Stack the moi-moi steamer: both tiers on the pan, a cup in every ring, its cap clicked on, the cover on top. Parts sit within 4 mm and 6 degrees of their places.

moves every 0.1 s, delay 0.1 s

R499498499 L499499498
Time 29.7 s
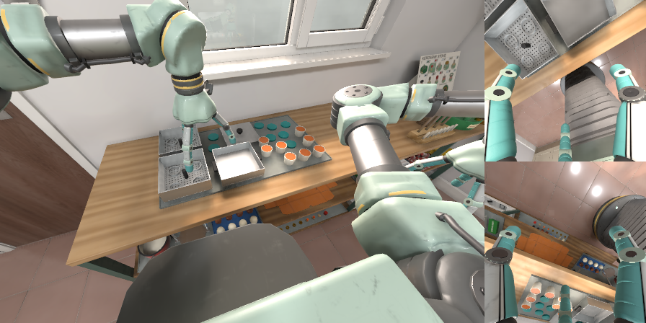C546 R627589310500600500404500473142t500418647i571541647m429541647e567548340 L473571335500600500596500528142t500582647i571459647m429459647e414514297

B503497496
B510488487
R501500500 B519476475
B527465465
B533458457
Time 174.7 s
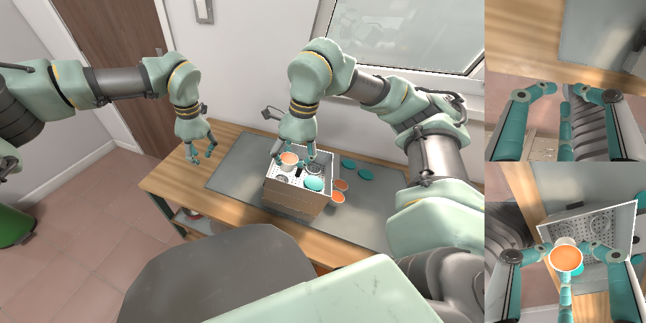C546 R534584334501600500592499538048t500469646i527516646m472517646e599547327 L466591345500600499595500530031t500523646i521488647m480488646e411526301

hold
Ri484492494m515489494
hold
hold
R499511499
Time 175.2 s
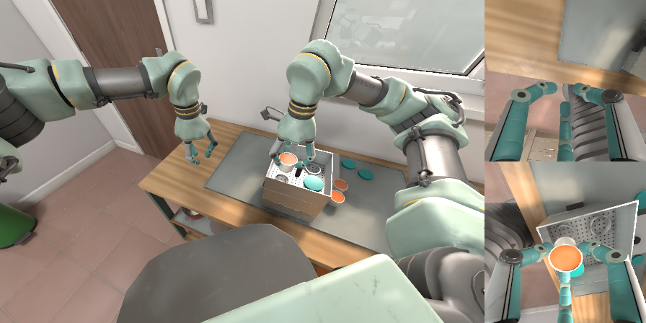C546 R533584334501600500592499538048t500469646i527516646m471516646e599547327 L466591345500600499595500530031t500523646i521488647m480488646e411526301

R499525499500500501500
R499536499
R499539499
R499533498
R499525498t500509497i489493496m512492496
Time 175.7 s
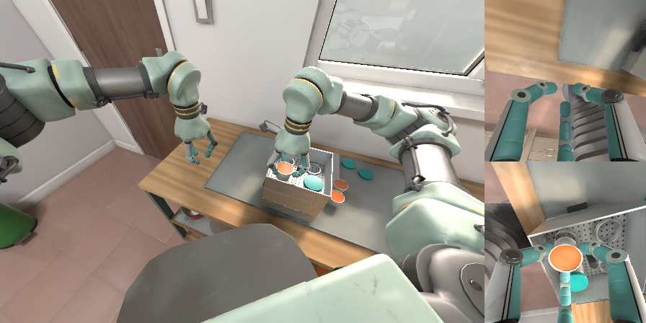C546 R533598334500600500592500538048t500469646i527516646m471516646e600556326 L466591345500600499595500530031t500523646i521488647m480488646e411526301

R499514498500500500500t500503499i496498499m504497499
R499507499t500499500i501500500m499500500
Rt500498500i502501500m498501500
Rt500497500i503502500m497501500
Rt500496500i503502500m497502500
Rt500495500i504502500m496502500
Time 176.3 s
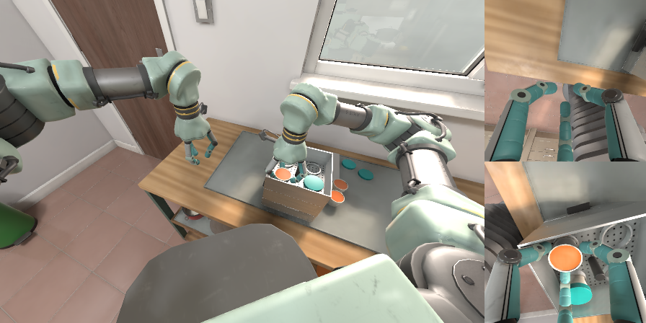C546 R533602334500600500592500538054t500466646i530518646m468518646e601558326 L466591345500600499595500530031t500523646i521488647m480488646e411526301

Rm498501500
hold
R500490498t500499500
R500474498i501500500e497490503
R503459500t500497500i503501500m498502500
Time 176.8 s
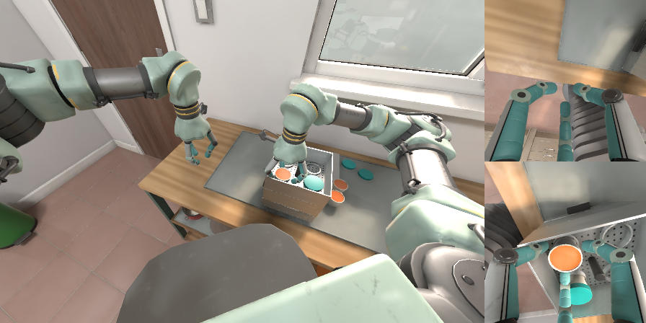C546 R533601334500600500592500538061t500462646i533519646m466519646e600557326 L466591345500600499595500530031t500523646i521488647m480488646e411526301

R508451502
R521456505
R536471509i501501500
R550488512
R558500515
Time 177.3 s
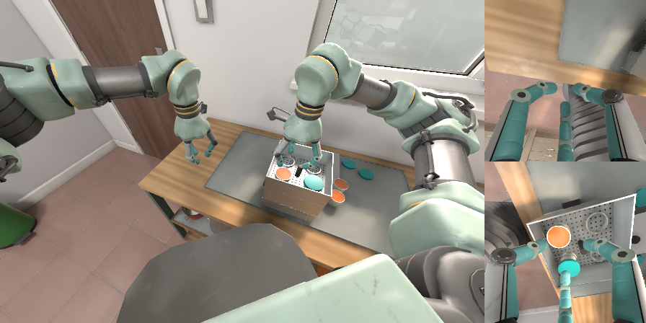C546 R542585337500600500592500538066t500459646i536520646m464521646e609547320 L466590345500600499595500530031t500523646i521488647m480488646e411526301

R562506516
R563508517
R564508517
R564508517
R564508518
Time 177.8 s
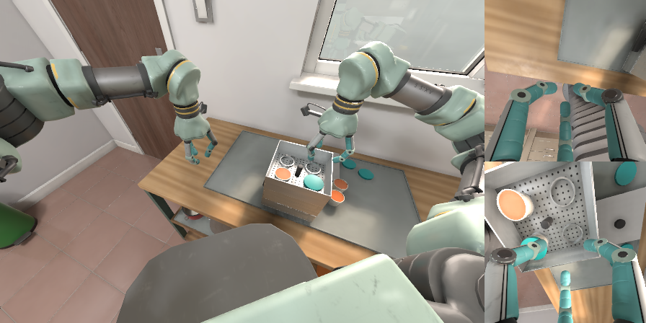C546 R568588344499600500592501538067t500459646i536521646m464521646e624548303 L466590345500600499595500530031t500523646i521488647m480488646e411526301

R564509517
R562513517
R559518516
R556526515
R554532514
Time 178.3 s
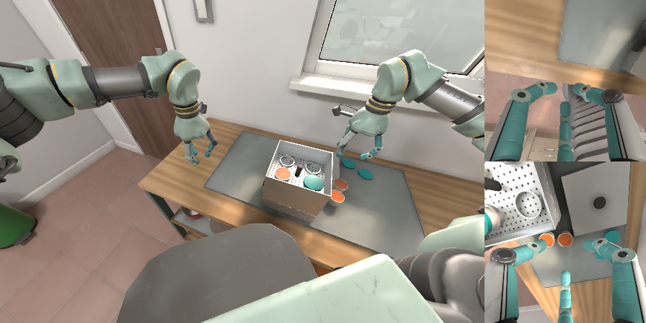C546 R595594352499600499592501538067t500459646i536521646m464521646e631550292 L465590345500600499595500530031t500523646i521488647m480488646e410526301

R552537513
R552539513
R552539514
R552538514501501500500
R551538513
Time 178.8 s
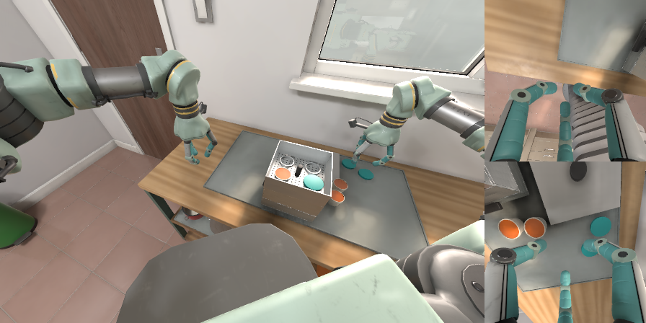C546 R618610358499600499592501538067t500459646i536521646m464521646e632553290 L465590345500600499595500530031t500523646i521488647m480488646e410526301

R550538513
R544536512501500499500
R534533509
R521525505
R510515501
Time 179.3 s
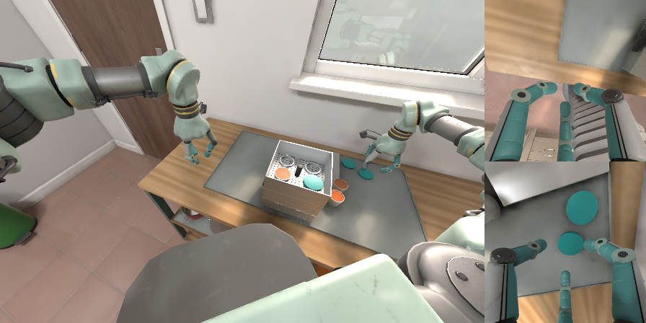C546 R637627364499600499593501537067t500459646i536521646m464521646e629557294 L465590345500600499595500530031t500523646i521488647m480488646e410526301

hold
R500500499
R499499499
hold
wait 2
R498507499
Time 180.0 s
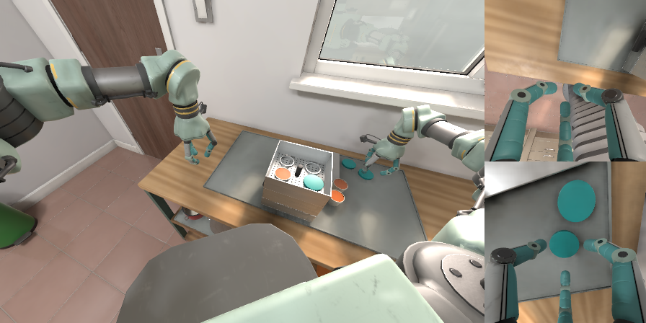C546 R639630364500600500593500537067t500459646i536521646m464521646e629557295 L465590345500600499595500530031t500523646i521488647m480488646e410526301

R496515499
R496520499
R497517499t500503500i497498500m503498500
R499512499t500504500i496498500m504497500
R499506499t500504500
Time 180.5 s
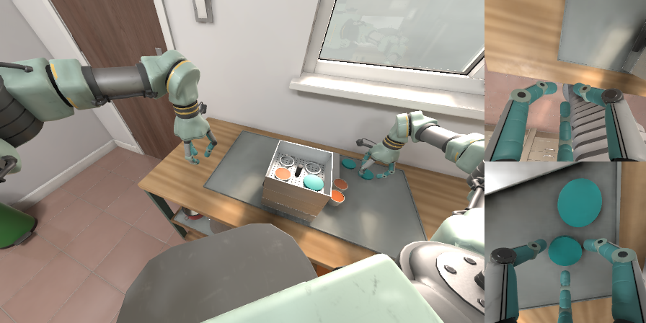C546 R638637364500600500593500537064t500460646i535520646m465520646e628560296 L465590345500600499595500530031t500523646i521488647m480488646e410526301

Rt500504500i496498500m504498500
R499500499t500504500i496498500m504498500
Rt500504500i496498500m504498500
Rt500502499i497498499m504498499
Rt500503499i495497498m506496498
hold
R498492498m505497499
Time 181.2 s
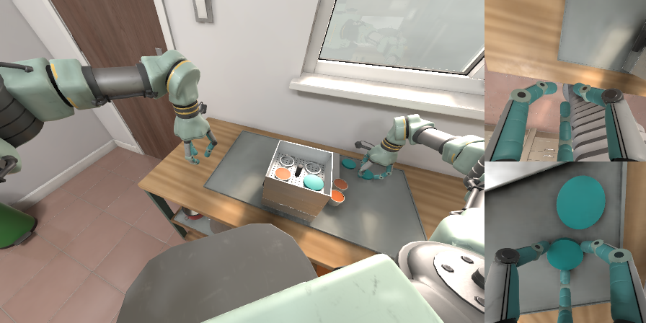C546 R638638364500600500593500537056t500464646i531518646m469518646e628560297 L465590345500600499595500530031t500523646i521488647m480488646e410526301

R495479497i496497499
R486466495
R472457490
R460454487
R453453485
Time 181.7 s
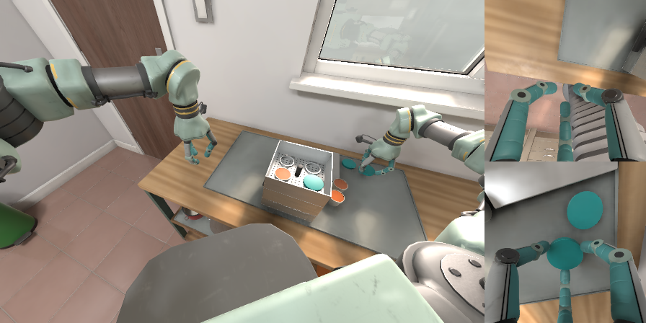C546 R630625362500600500593500537056t500464646i531518646m469518646e631556292 L465590345500600499595500530031t500523646i521488647m480488646e410526301

R451453485
R451453484
R450453485
R451453484
R450453484
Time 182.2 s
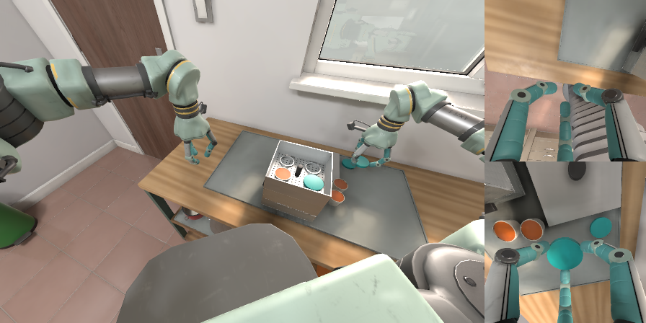C546 R609606356500600501593500537056t500464646i531518646m469518646e632552289 L465590345500600499595500530031t500523646i521488647m480488646e410526301

R451454484
R448460484
R444472483
R440484481e485495524
R437492481e483496527
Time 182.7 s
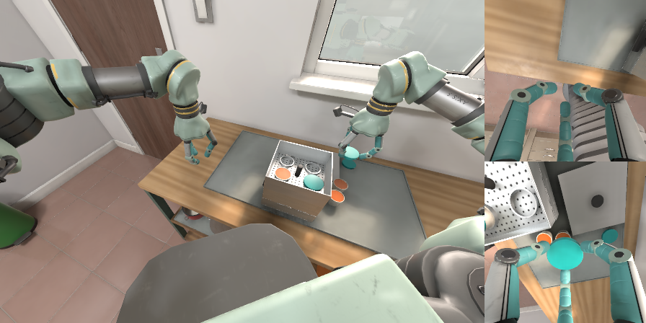C546 R586591350500600501593499537056t500464646i531518646m469518646e629550296 L465590345500600499595500530031t500523646i521488647m480488646e410526301

R435496480
R434497480
R434497479
R434497479
R435497479
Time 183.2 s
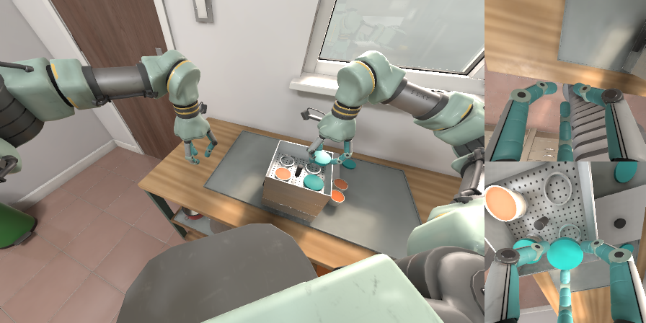C546 R558590342500600500593499537056t500464646i531518646m469518646e618549310 L466590345500600499595500530031t500523646i521488647m480488646e411526301

R435498480
R440498481
R449498483
R464499488t500504499m504496499
R480500493
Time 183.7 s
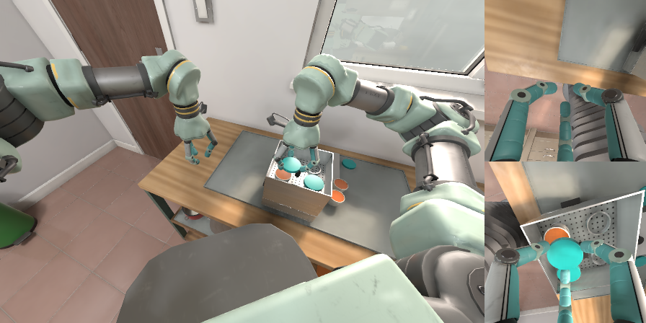C546 R535590335500600500593500537056t500464646i531518646m469518646e602550325 L466590345500600499595500530031t500523646i521488647m480488646e411526301

R493501497
R498500498
hold
R499499499500499500500
R499499499
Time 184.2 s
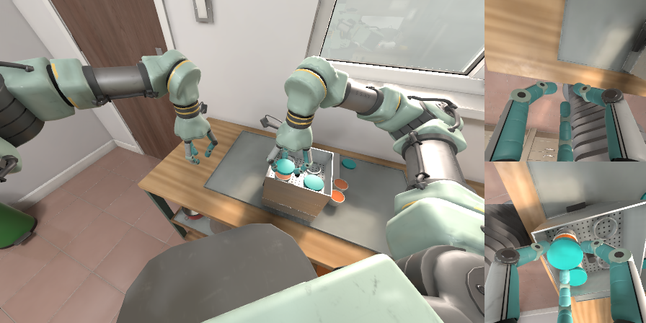C546 R533591334500600500593500538056t500464646i531518646m469517646e600550326 L466590345500600499595500530031t500523646i521488647m480488646e411526301

hold
R500500499
R500507499
R500516498
R500520498
